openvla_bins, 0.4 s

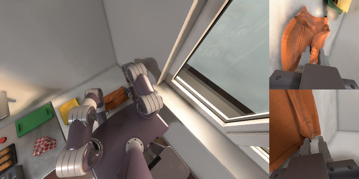R -98 2 946, -52 -35 78, -33 -76 -56, 24. L -351 198 855, -53 -35 78, -33 -76 -56, 24. Base. Camera 890, 0 -45 -90

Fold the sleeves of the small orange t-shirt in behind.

137 133 114 128 128 128 64 137 134 113 128 128 128 64 128 128 128
